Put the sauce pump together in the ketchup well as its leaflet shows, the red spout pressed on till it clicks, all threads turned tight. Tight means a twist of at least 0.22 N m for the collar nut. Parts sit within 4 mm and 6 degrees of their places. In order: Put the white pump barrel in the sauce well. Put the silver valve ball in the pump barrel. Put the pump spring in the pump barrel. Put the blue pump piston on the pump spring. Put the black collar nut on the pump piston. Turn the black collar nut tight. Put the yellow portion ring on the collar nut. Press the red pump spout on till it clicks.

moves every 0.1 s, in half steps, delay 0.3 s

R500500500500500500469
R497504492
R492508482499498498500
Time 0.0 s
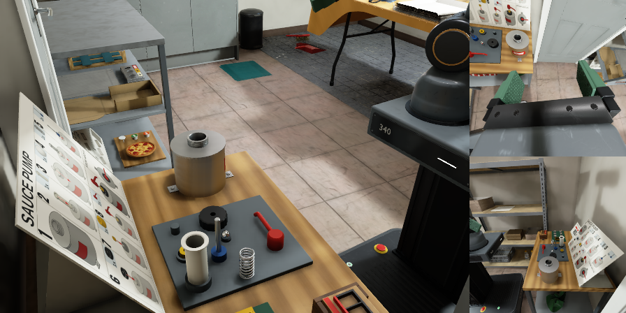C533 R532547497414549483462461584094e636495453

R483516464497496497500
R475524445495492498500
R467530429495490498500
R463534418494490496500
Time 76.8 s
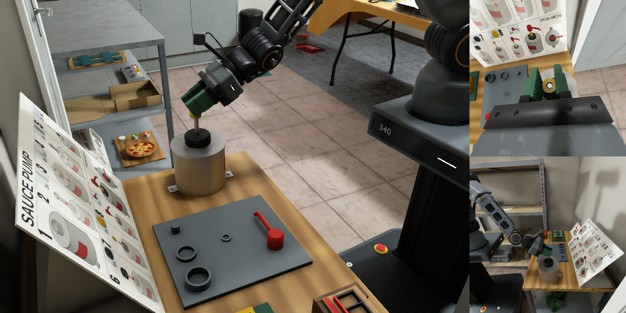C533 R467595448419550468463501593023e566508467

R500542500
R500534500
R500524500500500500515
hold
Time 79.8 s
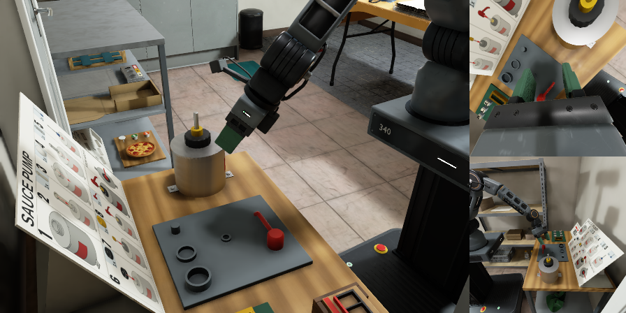C533 R491602420449585515538507592048e574507446

R534542457519528512500
R532538459519526517500
R529538460520524521500
R527538463516522522500
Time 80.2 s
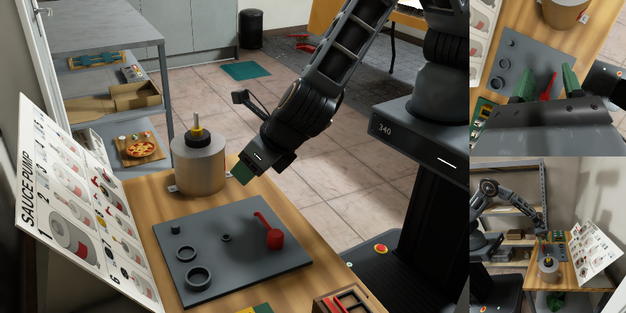C533 R499612409454580538559495581048e571517432

R525536468514520523500
R521532474512518523500
R511528483508512516500
R504522492505506507500
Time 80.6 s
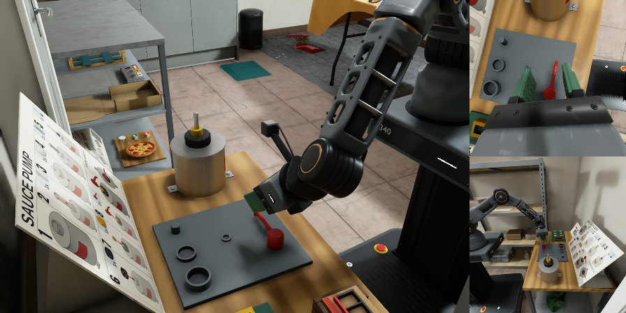C533 R506621400453567557574495567048e571530419

R501512497
hold
R500500500
hold
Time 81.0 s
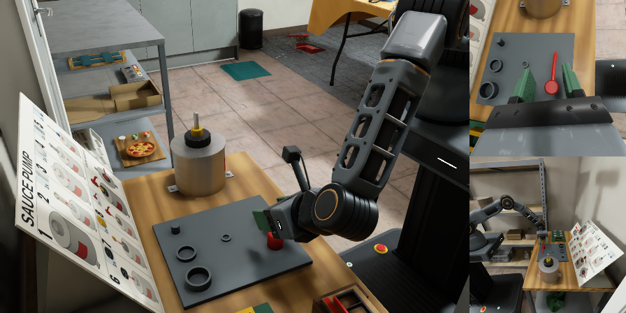C533 R509627397452557566581500559048e571541413

hold
hold
R500510500498500501500
R502524499496500501500
R502536499
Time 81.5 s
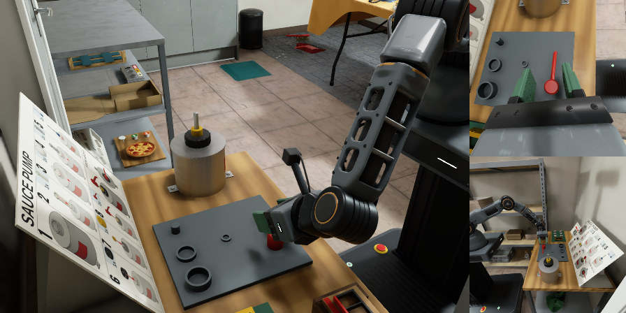C533 R509628396452557566581499559048e571541412

R502542499497500499475
R500538500
R500526500
R500512500
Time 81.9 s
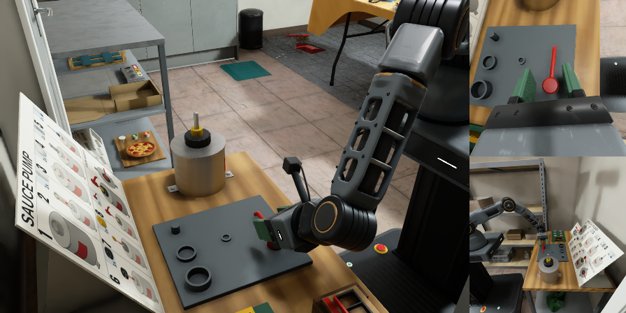C533 R509634396452558565581501559048e570544412

R500504500
hold
R500500500500500500490
hold
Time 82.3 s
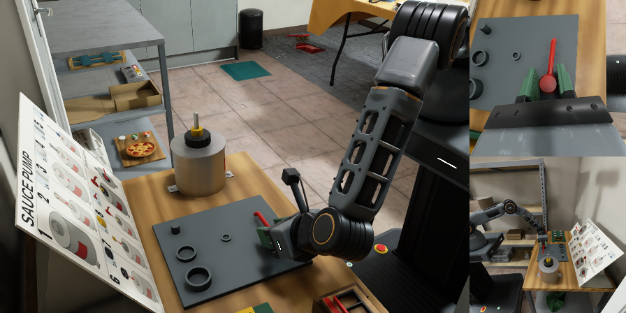C533 R509638396452559565581501559032e570548411

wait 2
R500488500
R500470500
R499442503
R494420506
R487408517
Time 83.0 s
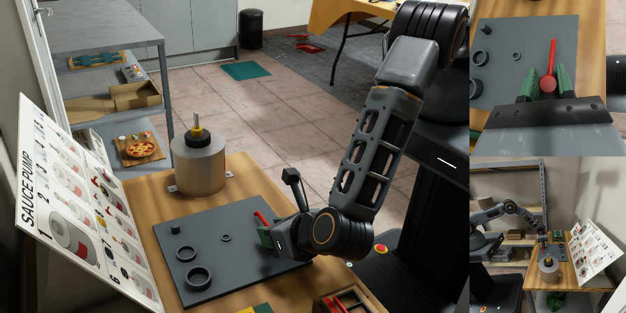C533 R509638396452559565581501559031e570547411

R478406533
R466414548
R457424559
R450440570
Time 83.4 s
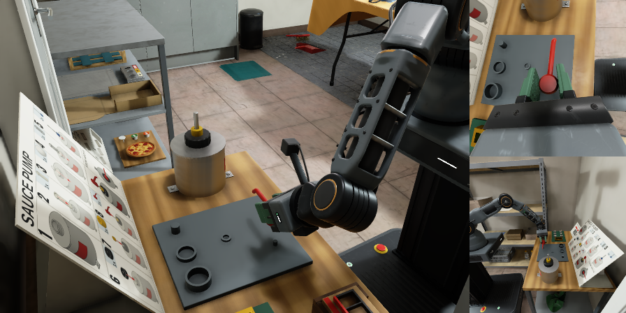C533 R508621398452559565581501559031e572535415

R446450576
R443458579
R441462580
R443462579
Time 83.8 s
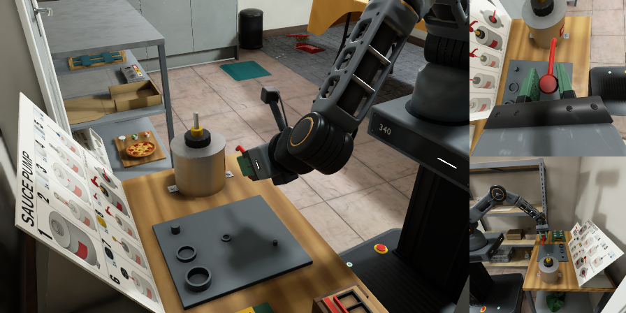C533 R499605411452559565581501559031e571523426

R443462581
R441464582
R441470582
R444482577
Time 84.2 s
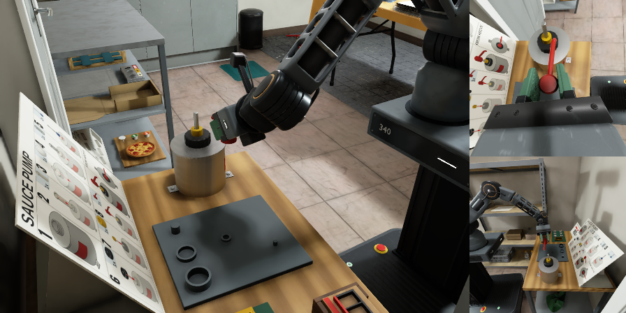C533 R486596429452559565581501559031e567518436

R451496566501500502500
R469512540
R488524515
R499516503
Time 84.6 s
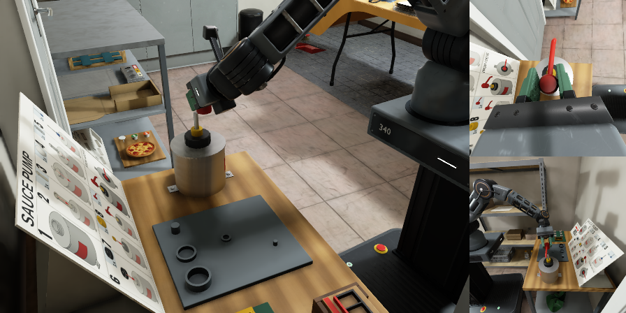C533 R473589447452559565581501559031e563517445

hold
hold
hold
hold
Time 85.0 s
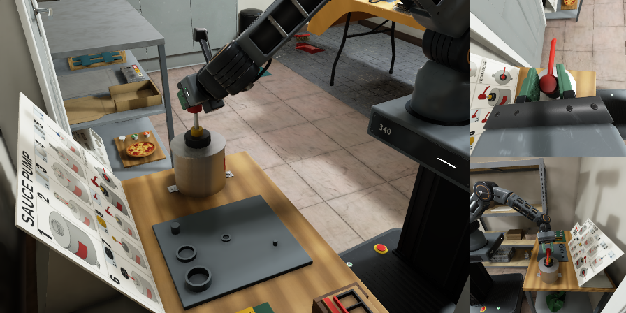C533 R469592452451558565581501559031e560519447

R500502500
R502506499
R501510497
R499510498
R500510500
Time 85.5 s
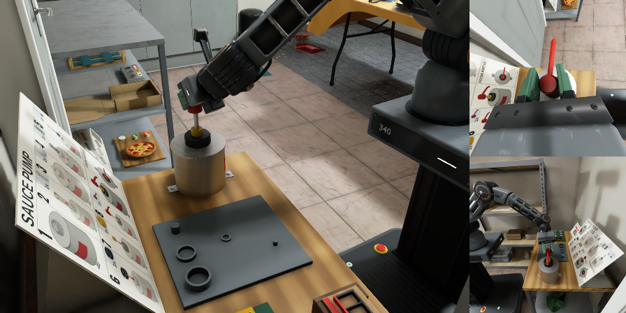C533 R469593452451558565581501559031e560519447

R501508502
R500508500
R500510500
R500510500
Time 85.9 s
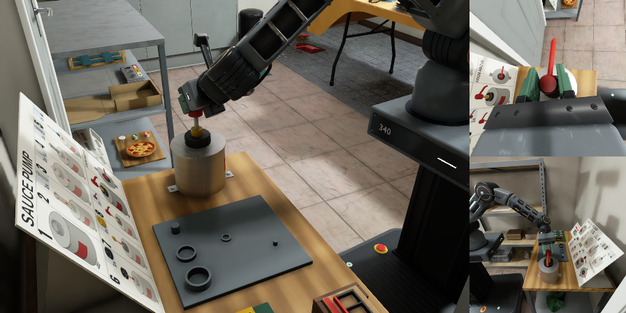C533 R469595452451558565581501559031e559520447

R500510500
R500510500
R500514500
R500518500
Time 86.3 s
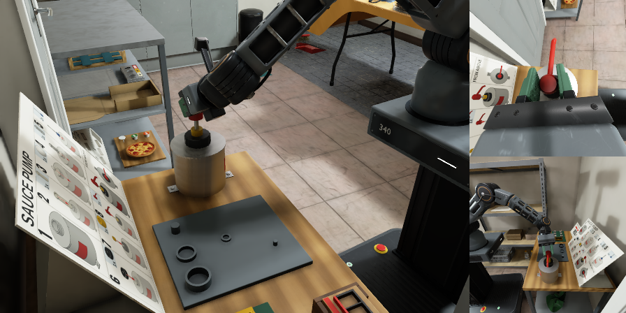C533 R469597452451558565581501559031e559521447

R498524501
R498526501
R497502499500500500500
R498502501
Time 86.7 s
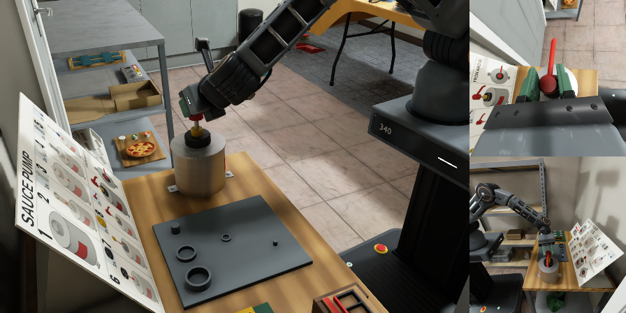C533 R469597452451558565581502559031e558521446

hold
hold
hold
hold
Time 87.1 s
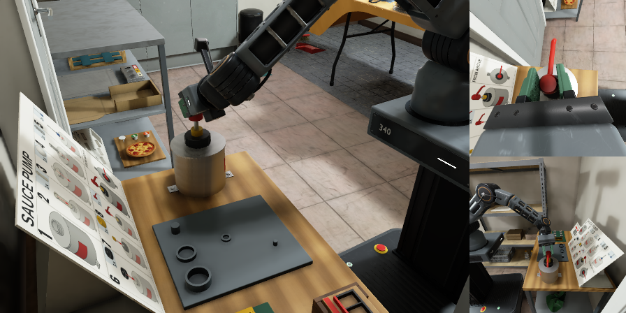C533 R469597452451558566581501559031e558521446

hold
R500500500499500498500
R500496500
R500492500
R500488500
R500488500
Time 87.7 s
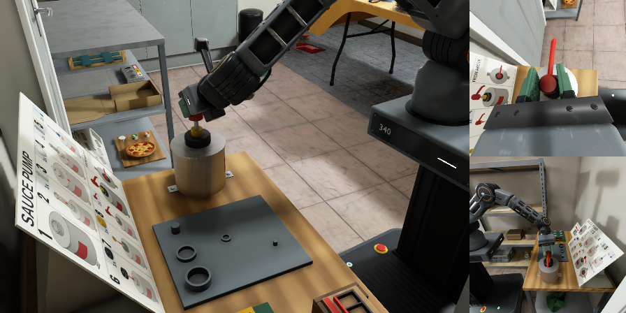C533 R469597452452558565581501559031e558521447

R500488500
R500488500
R500488500
R500490500
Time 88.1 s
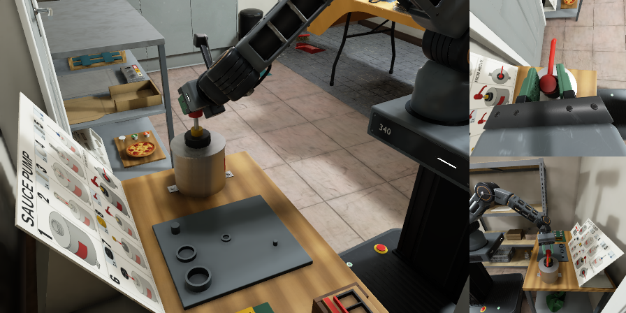C533 R469595452452558565581501559031e559520447

R500490500
R500490500
R500500500
hold
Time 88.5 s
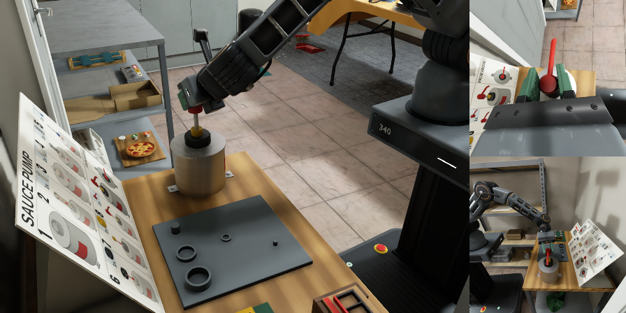C533 R469593452452558565581501559031e560519447

hold
hold
hold
hold
R502508499
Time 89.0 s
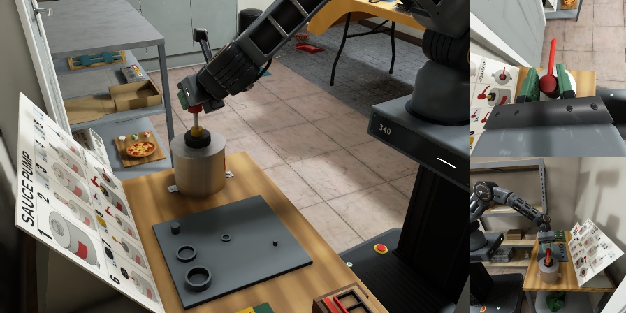C533 R469592452452558565581501559031e560519447

R500518500
R500522500
R500520500500500500517
hold
R500504500
hold
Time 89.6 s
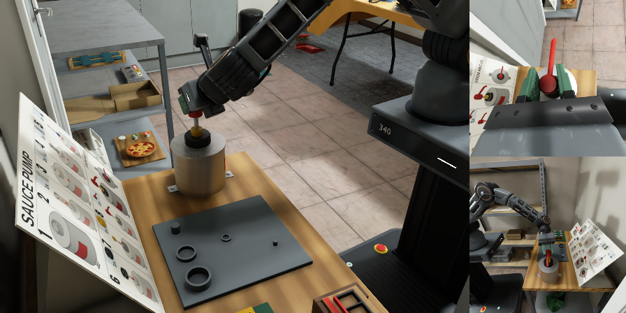C533 R469596452452558565581501559031e559520447

hold
hold
hold
hold
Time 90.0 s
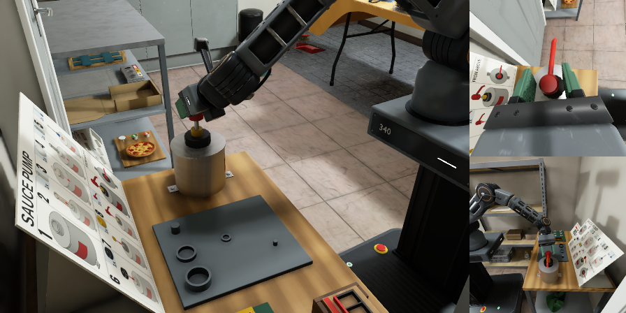C533 R469597452452558565581501559048e558521447

R503490497500500500512
R507478491
R514462480
R521446469
R532438457
R539436448
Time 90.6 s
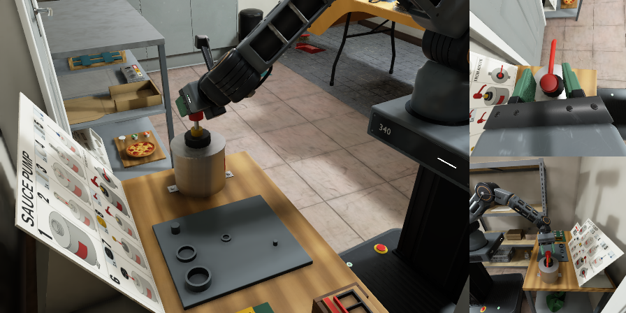C533 R470595451452558565581501559048e560520446

R539446446
R534458452
R524470466
R514482480
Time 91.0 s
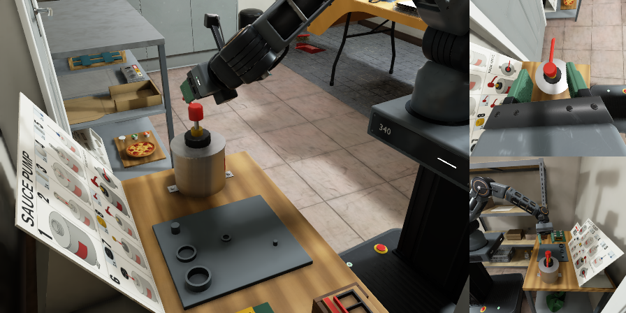C533 R476582442451558565581501559060e567513445

R506492492
hold
hold
hold
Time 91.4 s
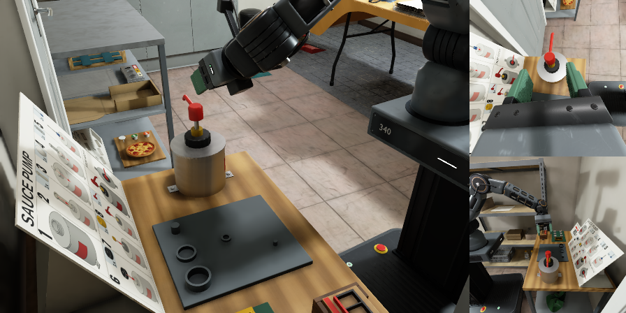C533 R482575434451558565581501559060e572510443

hold
hold
hold
hold
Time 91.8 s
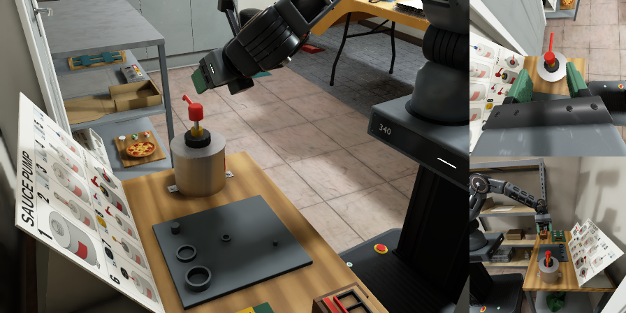C533 R482575434452558565581501559060e572510443

hold
hold
hold
hold
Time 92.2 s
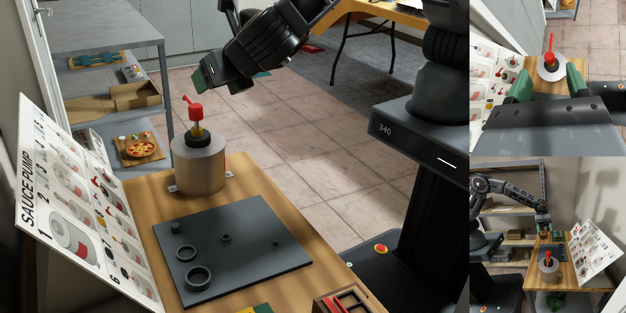C533 R482575434452558565581501559060e572510443

done
